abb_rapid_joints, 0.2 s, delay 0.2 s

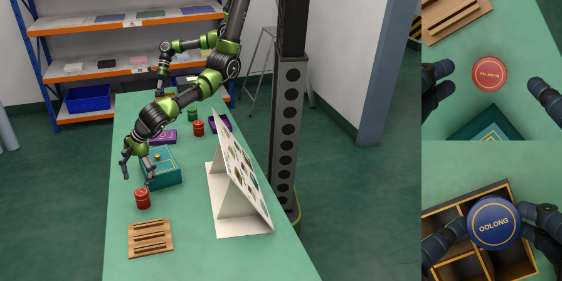R joints 6 7 73 41 -73 69, 557 -200 79, 27 -4 -96, -1 -100 4, 44, tips 0 -30 145, 12 31 146, -12 31 147. L joints 49 18 67 35 -59 94, 485 630 130, 7 29 -96, 94 -33 -3, 72, tips 0 45 145, 12 -44 147, -12 -44 147. Torso joints 819. Base. Camera 155 1532 867, 6 -84 -54, -100 -4 -5
T_ROB_R: MoveAbsJ [5.8,7.2,72.8,41.2,-73.4,68.9], vmax, fine, tool0;
T_ROB_R: g_MoveTo 44.2;
T_ROB_R: Set_thumb [0.0,-30.1,144.7];
T_ROB_R: Set_index [11.5,31.2,146.1];
T_ROB_R: Set_middle [-11.5,31.2,146.5];
T_ROB_L: MoveAbsJ [48.8,17.9,66.9,34.6,-59.5,94.2], vmax, fine, tool0;
T_ROB_L: g_MoveTo 71.6;
T_ROB_L: Set_thumb [0.0,44.6,145.5];
T_ROB_L: Set_index [11.5,-44.1,146.7];
T_ROB_L: Set_middle [-11.5,-44.1,146.7];
Set_torso [818.9];
Set_base [0.0,0.0,0.0];

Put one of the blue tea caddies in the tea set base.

T_ROB_R: MoveAbsJ [5.7,7.4,71.6,41.4,-72.5,68.1], vmax, fine, tool0;
T_ROB_R: g_MoveTo 29.2;
T_ROB_R: Set_thumb [0.0,-18.6,142.1];
T_ROB_R: Set_index [11.5,21.3,144.2];
T_ROB_R: Set_middle [-11.5,19.8,144.5];
T_ROB_L: g_MoveTo 71.8;
T_ROB_L: Set_thumb [0.0,45.5,145.6];
T_ROB_L: Set_index [11.5,-44.2,147.0];
T_ROB_L: Set_middle [-11.5,-44.2,147.0];
Set_base [0.0,-0.2,0.0];
